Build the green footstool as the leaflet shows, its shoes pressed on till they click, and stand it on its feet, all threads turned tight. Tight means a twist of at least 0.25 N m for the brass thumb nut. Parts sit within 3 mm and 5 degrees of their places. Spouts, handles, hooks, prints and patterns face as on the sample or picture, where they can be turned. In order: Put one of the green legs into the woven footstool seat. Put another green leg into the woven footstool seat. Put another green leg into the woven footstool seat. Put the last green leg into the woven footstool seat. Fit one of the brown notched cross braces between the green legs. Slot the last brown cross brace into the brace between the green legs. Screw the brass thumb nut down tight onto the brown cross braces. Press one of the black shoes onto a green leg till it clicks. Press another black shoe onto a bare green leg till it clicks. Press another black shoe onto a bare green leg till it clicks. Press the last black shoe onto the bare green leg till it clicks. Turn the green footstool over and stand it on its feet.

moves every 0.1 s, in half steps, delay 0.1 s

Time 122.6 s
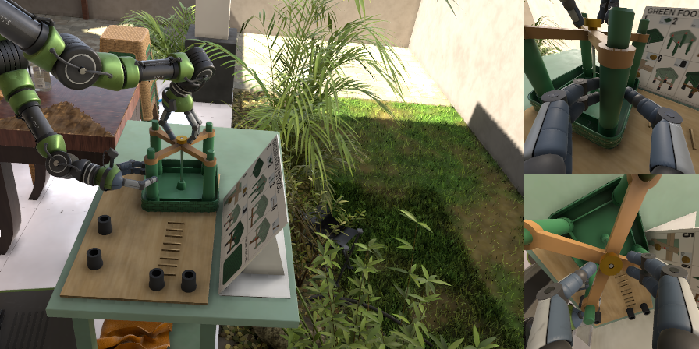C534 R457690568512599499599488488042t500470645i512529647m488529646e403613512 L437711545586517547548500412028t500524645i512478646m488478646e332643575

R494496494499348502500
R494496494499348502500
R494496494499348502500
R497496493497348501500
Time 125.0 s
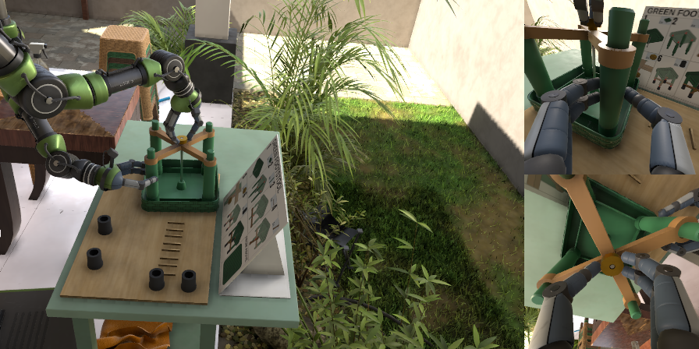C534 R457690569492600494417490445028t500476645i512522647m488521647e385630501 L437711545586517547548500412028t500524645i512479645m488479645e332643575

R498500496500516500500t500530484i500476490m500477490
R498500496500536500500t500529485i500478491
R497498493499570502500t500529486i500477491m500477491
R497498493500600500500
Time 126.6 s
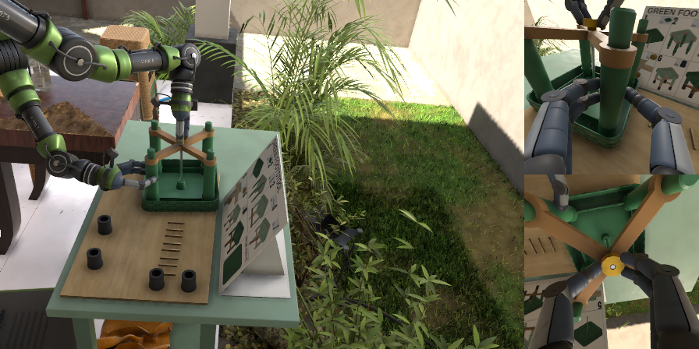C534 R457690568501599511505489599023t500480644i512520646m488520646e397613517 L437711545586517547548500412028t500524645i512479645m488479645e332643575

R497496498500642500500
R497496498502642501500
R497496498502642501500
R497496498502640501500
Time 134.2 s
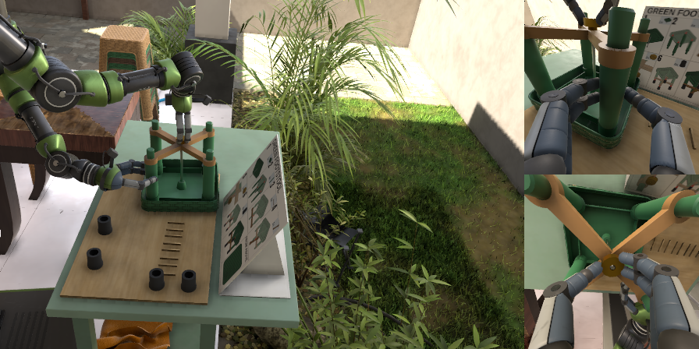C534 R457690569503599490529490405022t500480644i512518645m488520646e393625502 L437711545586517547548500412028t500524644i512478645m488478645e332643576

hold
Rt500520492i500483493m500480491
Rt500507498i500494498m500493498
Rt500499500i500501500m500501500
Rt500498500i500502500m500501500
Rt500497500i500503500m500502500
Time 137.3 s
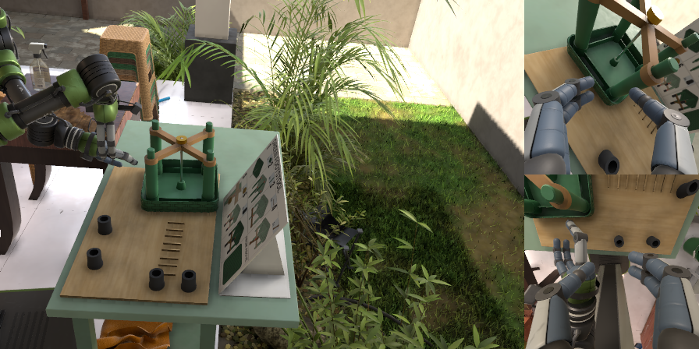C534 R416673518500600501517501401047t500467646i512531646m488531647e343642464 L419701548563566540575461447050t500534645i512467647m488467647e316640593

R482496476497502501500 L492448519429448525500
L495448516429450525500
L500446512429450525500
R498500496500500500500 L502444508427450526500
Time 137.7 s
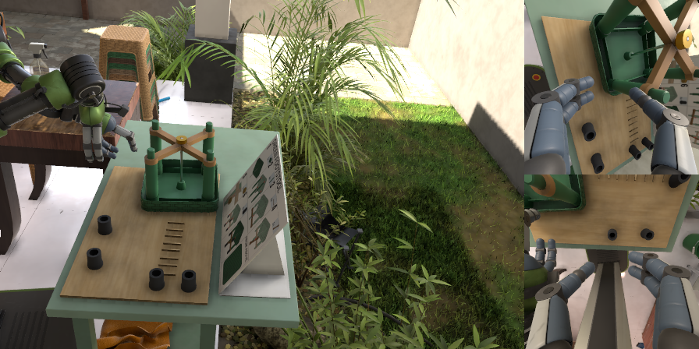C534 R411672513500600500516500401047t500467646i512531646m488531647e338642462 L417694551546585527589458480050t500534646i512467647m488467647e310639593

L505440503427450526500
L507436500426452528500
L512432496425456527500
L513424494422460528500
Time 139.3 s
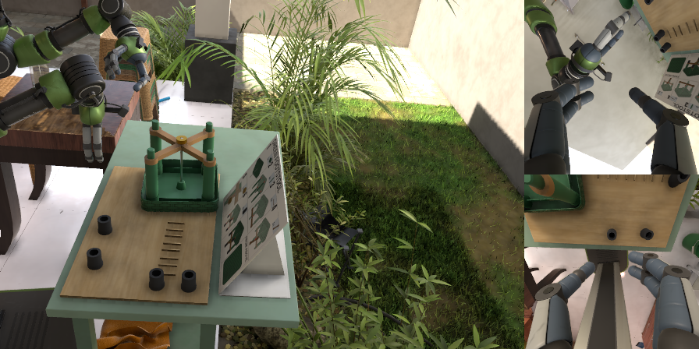C534 R411672513500600500515500401047t500467646i512531646m488531647e337642462 L423636548506527404571566523050t500534646i512467647m488467647e330643576

L497414515424508536500
L500434512439508531500
L499454509455506525500
L499474504473504516500
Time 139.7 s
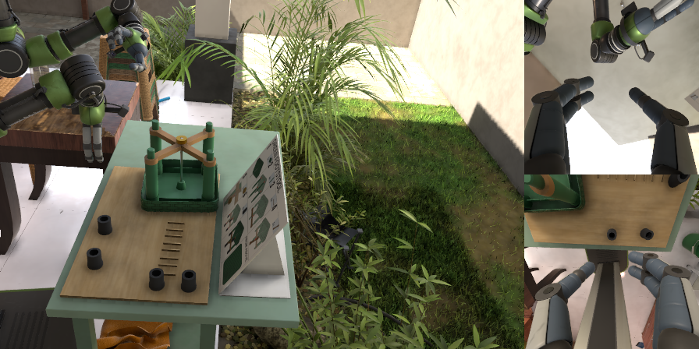C534 R411672513500600500515500401047t500467646i512531646m488531647e337642462 L423622550501487401557582490050t500534646i512467647m488467647e335643578

hold
hold
hold
L498498496
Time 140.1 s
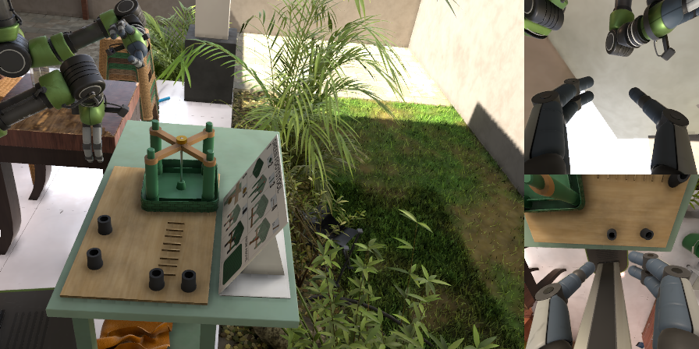C534 R411672513500600500515500401047t500467646i512531646m488531647e337642462 L423618551501475403551584479050t500534646i512467647m488467647e336643578

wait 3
R499502497
R499504497
hold
hold
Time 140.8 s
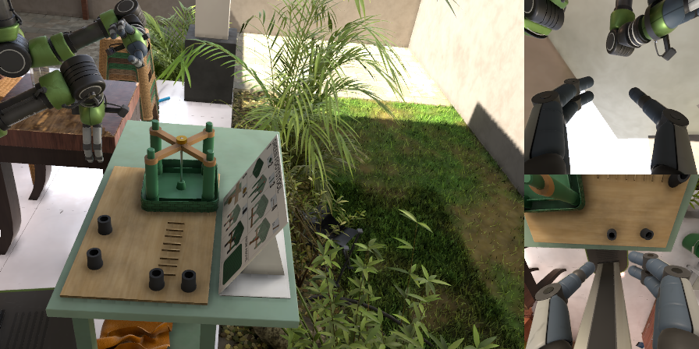C534 R411672513500600500515500401047t500467646i512531646m488531647e337642462 L423618551501475403551584479050t500534646i512467647m488467647e336643578

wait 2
R498502496 L498502496
R498510496e506512502 L498510496e506510502
R499524497e506524502 L498524496e506524502
R498538499e506542502 L498538499e508540503
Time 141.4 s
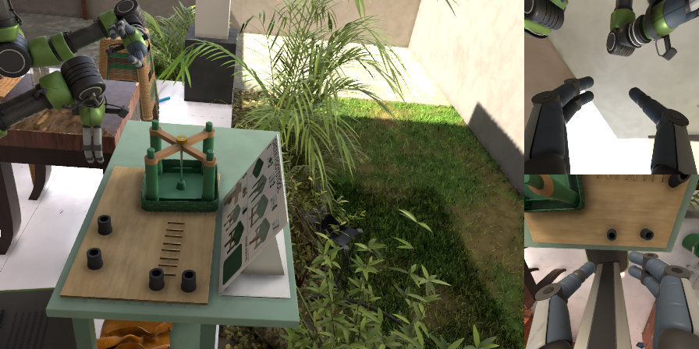C534 R411673512500600500515500401047t500467646i512531646m488531647e337642462 L423618551501475403551584479050t500534646i512467647m488467647e336643578

R498552499e506552502 L498552499e506550502
R498566499e502556501 L498564499e503556502
R498570496e502558501 L498568496e502558501
R498566496e502558501 L498566496e503558502
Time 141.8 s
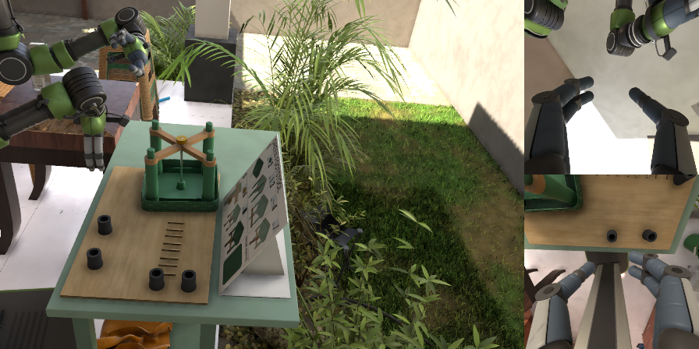C534 R411680513500600500515500401047t500467646i512531646m488531647e337649462 L423625551501475403550584479050t500534646i512467647m488467647e336649578

R498560496e503558502 L498560496e506558502
R498558499e506558502 L498558496e506558502
R498556499e506558502 L498556496e506558502
R498558499e506560502 L498556496e506558502
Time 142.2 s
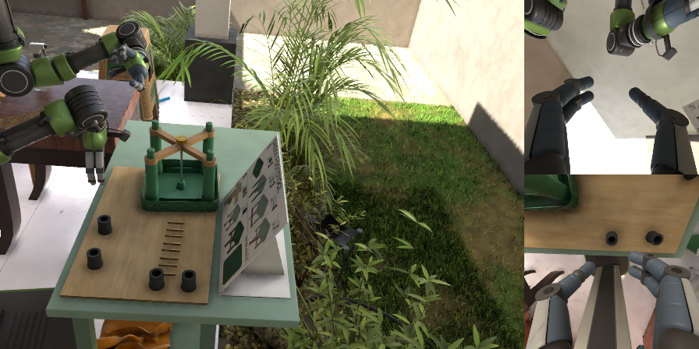C534 R411689512500600500515500401047t500467646i512531646m488531647e337657461 L423634551501475403550584479050t500534646i512467647m488467647e336658578

R499558497e506560502 L497558498e506558502
R498558496e506560502 L497558498e506558502
R498558496e506560502 L497558498e506558502
R498556496e506560502 L498556496e506558502
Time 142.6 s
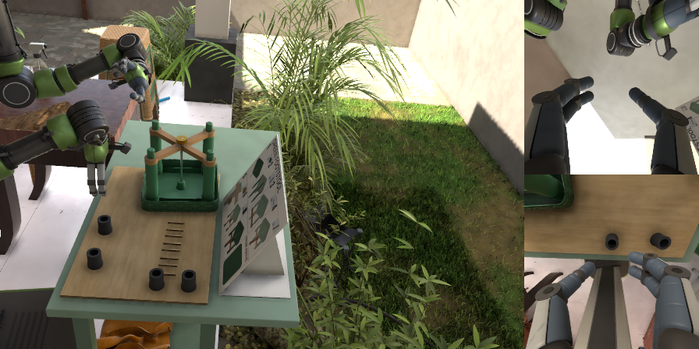C534 R411699513500600500515500401047t500467646i512531646m488531647e337666462 L423645551501475403550584479050t500534646i512467647m488467647e336667578

R498558499e506560502 L499558497e506558502
R498558499e506560502 L499556497e506558502
R498560499e506560502 L499558497e506558502
R499558497e506560502 L497558498e506558502
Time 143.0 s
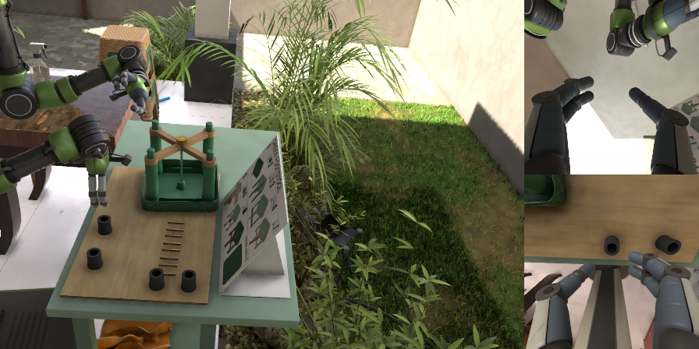C534 R411708512500600500515500401047t500467646i512531646m488531647e337675462 L423653551501475403550584479050t500534646i512467647m488467647e336676578

R499554497e506560502 L497554498e506558502
R499542497e509558504 L497544498e509556504
R498528499e508544503 L498528496e509542504
hold
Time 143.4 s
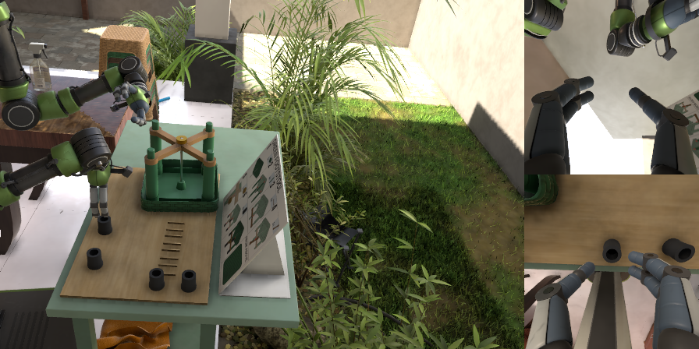C534 R411717512500600500515500401047t500467646i512531646m488531647e337684462 L423662551501475403550584479050t500534646i512467647m488467647e336685578

R497506498
hold
hold
hold
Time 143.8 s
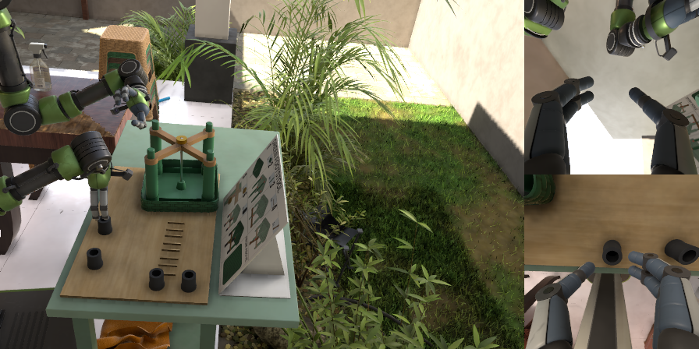C534 R411718513500600500515500401047t500467646i512531646m488531647e338688462 L423664551501475403551584479050t500534646i512467647m488467647e337688578

hold
R499510497
R499520497 L498500499
R498534499500502500500
R498546499
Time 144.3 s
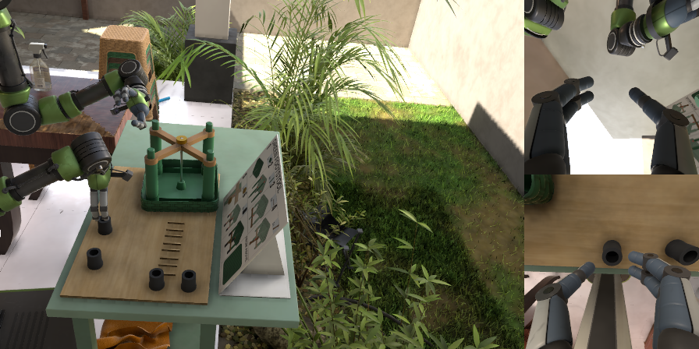C534 R411719512500600500515500401047t500467646i512531646m488531647e337688462 L423664551501475403551584479050t500534646i512467647m488467647e336688578

R498548499
R498544499t500504500i500496501m500496500
R500532500t500505500m500495500
R498522499t500505500i500495500m500495500
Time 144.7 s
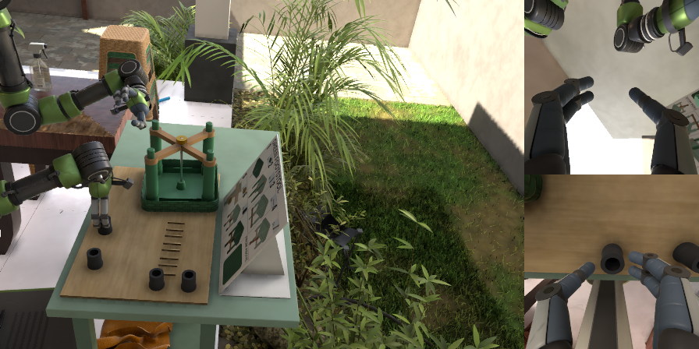C534 R411726513500600500515500401046t500468646i512531646m488531647e336687461 L423664551501475403551584479050t500534646i512467647m488467647e337688578

Rt500505500i500494500m500495500
Rt500505500i500494500m500495500
Rt500505500i500495500m500495500
Rt500505500i500494500m500495500
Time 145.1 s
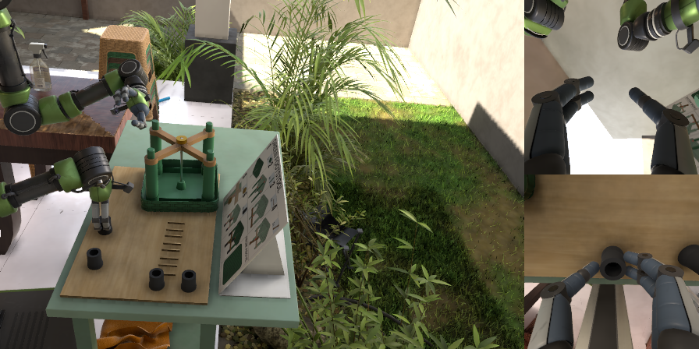C534 R411729513500600500515500401032t500475646i512524647m488524647e335687461 L423664551501475403551584479050t500534646i512467647m488467647e337688578

R499500497t500501500i500499500m500495500
Rt500506498i500495499m500496499
Rt500519493i500486495m500487496
Rt500529486i500477491m500479491
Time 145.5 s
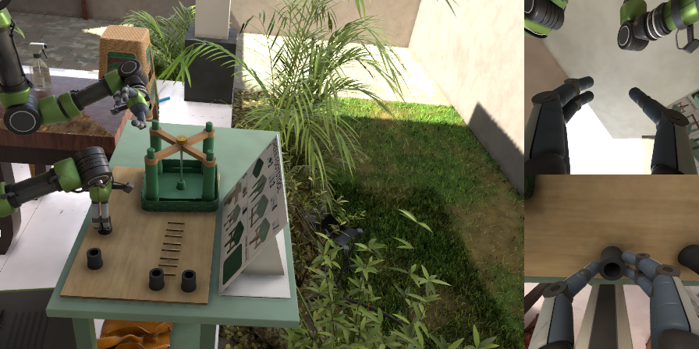C534 R411729513500600500515500401029t500476646i512523647m488521647e335687461 L423664551501475403551584479050t500534646i512467647m488467647e337688578

R498498499t500530485i500475490m500476490
R498490499i500474489m500475489
R498478499503500499500
R503452502512500500500
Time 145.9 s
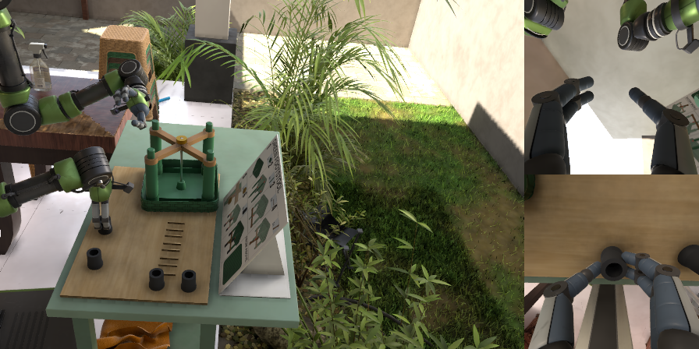C534 R411729513500600500515500401025t500480644i512522647m488521647e335687461 L423664551501475403551584479050t500534646i512467647m488467647e337688578

R507426507524500499500
R513396516542500499500
R518376524560498496500
R523362527573498495500
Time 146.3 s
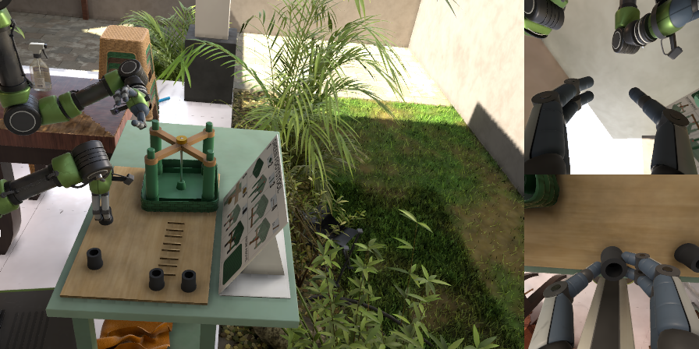C534 R412719514500600510514510402024t500480644i512522647m488521647e336687462 L423664551501475403551584479050t500534646i512467647m488467647e337688578

R525356528581496494500
R526354527586494492500
R525352524589494492500
R525352521589494492500
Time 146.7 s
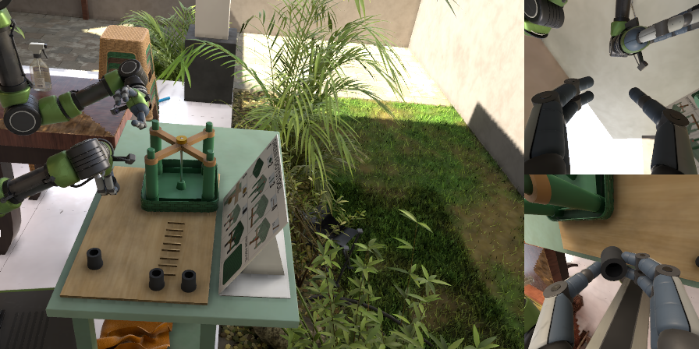C534 R416700519502591542516542410024t500480644i512522647m488521647e338688465 L423664551501475403551584479050t500534646i512467647m488467647e337688578

R522352517588492493500
R523356515585490494500
R521364516583490495500
R518388524570492496500
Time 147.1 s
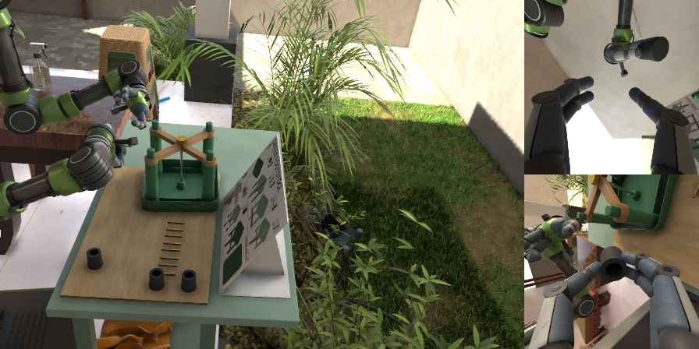C534 R420674524503558582523579443024t500480644i512522647m488521647e342688467 L423664551501475403551584479050t500534646i512467647m488467647e337688578

R513418530554494498500
R508454534534496499500
R503480531
R500494522509498501500
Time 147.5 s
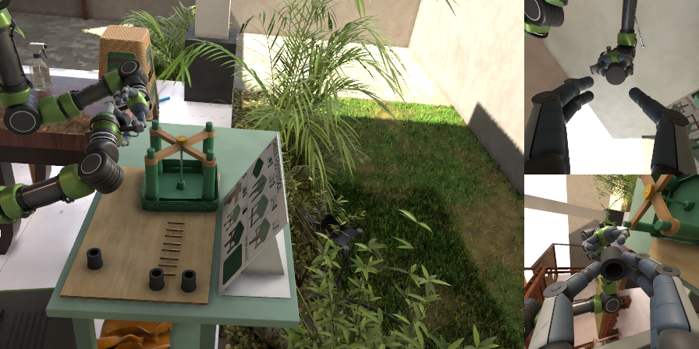C534 R423659529500529596526592472024t500480644i512522647m488521647e345689467 L423664551501475403551584479050t500534646i512467647m488467647e337688578

hold
hold
Rt500527488m500474489
hold
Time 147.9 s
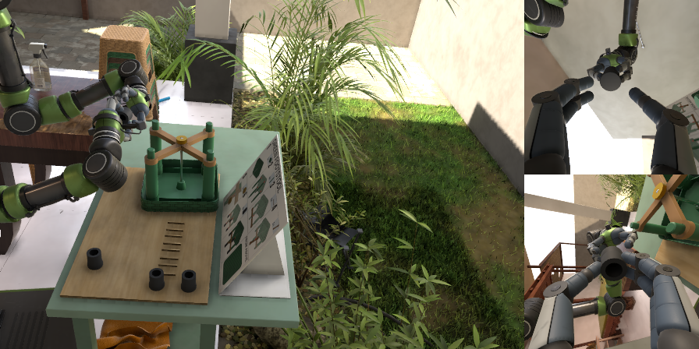C534 R423658532499525597526594476024t500480644i512522647m488521647e346689467 L423664551501475403551584479050t500534646i512467647m488467647e337688578

hold
L498496489502500501500
L499494480504500501500
L500490464506500502500
L499486454507500500500
L499486451507500500500
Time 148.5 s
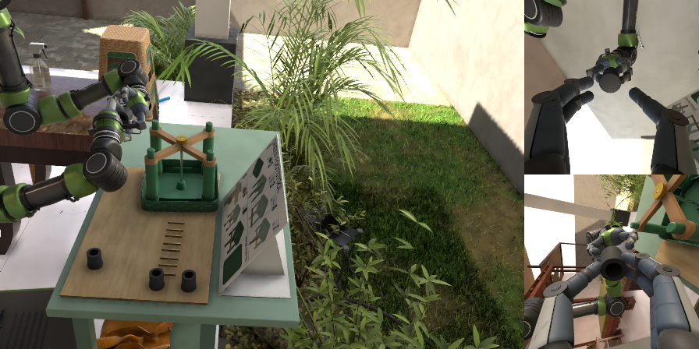C534 R423658532499525597526594476025t500480644i512522647m488521647e346689467 L423663549501477403550584480050t500534646i512467647m488467647e336688578

L498488456t500496500i500504500m500504500
L499490466t500495500i500505500m500505500
L498494477t500495500i500505500m500505500
Lt500495500i500505500m500505500
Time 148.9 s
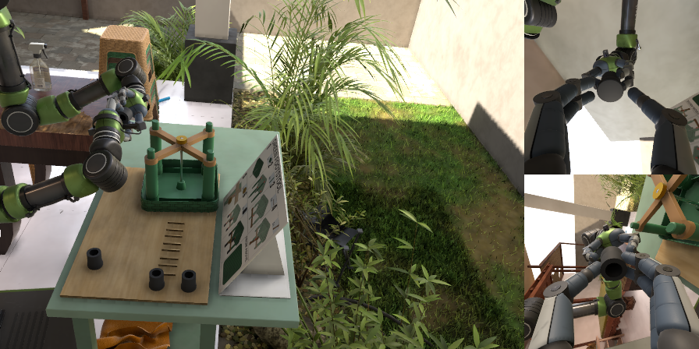C534 R423658532499525597526594476025t500480644i512522647m488521647e346689467 L423661542501480402550585483044t500531646i512470647m488470647e336689577

L498498492t500495500i500505500m500505500
Lt500495500i500505500m500505500
Lt500495500i500505500m500505500
Lt500499500i500501500m500501500
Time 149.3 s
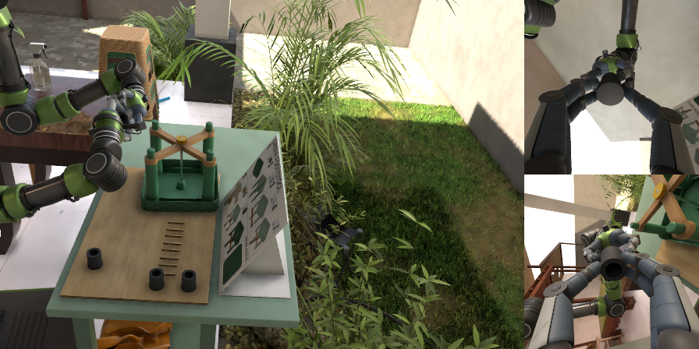C534 R423658532499525597526594476025t500480644i512522647m488521647e346689467 L423661541501480402550585483033t500525646i512475647m488475647e336689577

Lt500487495i500509497m500509497
Lt500476490i500518494m500518494
Lt500469485i500524491m500525491
Rt500521492i500479492m500480492 Lt500471486i500524491
Rt500507498i500493498m500493498 Lt500471486m500525490
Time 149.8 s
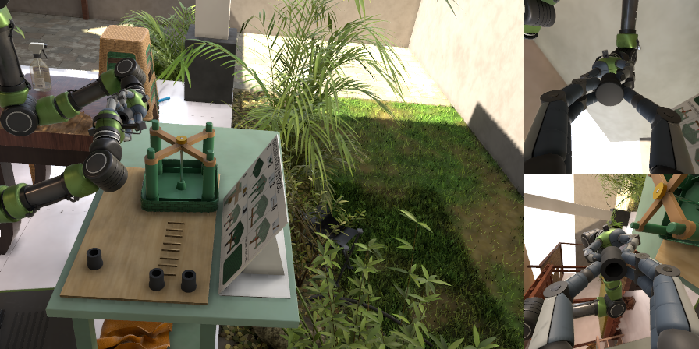C534 R423658532499525597526594476025t500480644i512522647m488521647e346689467 L423661541501480402550585483029t500523645i512476646m488476646e336689577

Rt500499500i500501500m500501500 Li500525491
Rt500498500i500502500m500502500
R498500496t500497500i500503500m500503500
Rt500497500i500503500m500504500
Rt500490500i500509499m500509499
Rt500492501i500507500m500508500
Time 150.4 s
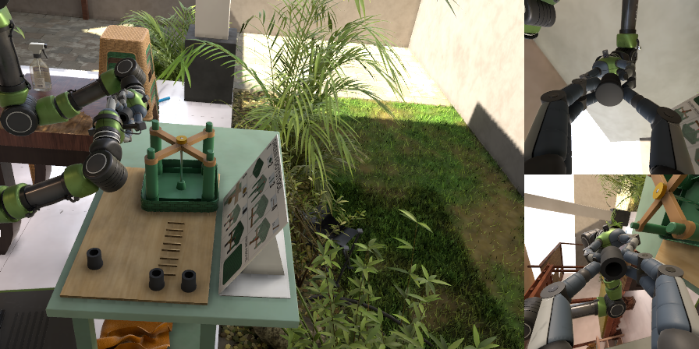C534 R423658532499525597526594476033t500476645i512525647m488525647e346689467 L423661541501480402550585483028t500522644i512477646m488476646e336689577

Ri500505500m500505500
hold
Rt500499500
R498500496
R498498492
R498496484
R500494471 L500500500503500499500
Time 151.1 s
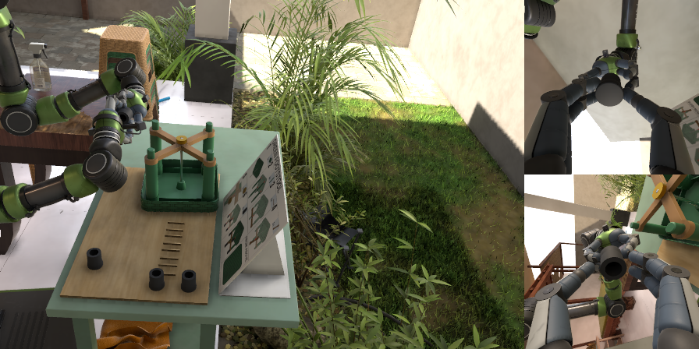C534 R423658532499525597526594476048t500467646i512532647m488532647e346689467 L423661541501480402550585483028t500522644i512477646m488476646e336689577

R505502453494504501500 L507502507509502497500
R511514436485508505500 L521506516520502494500
R525538423473516508500 L540512534538504487500
R537564414460524514500 L560518551555504481500
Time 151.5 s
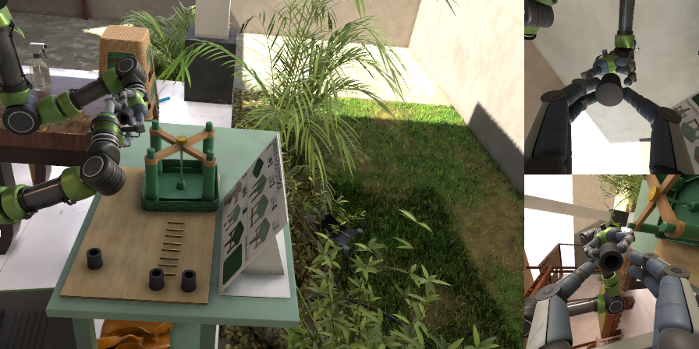C534 R423658528500526596525593474048t500467645i512532647m488532647e346689467 L424661541500482402551585485028t500522644i512477646m488476646e338688578

R549586410449530519500 L576520567570504477500
R556600408442534522500 L586522576578504477500
R557606406440536525500 L591520579583506476500t500472487i500525490m500526490
R557608403437536526500 L592520582584506479500
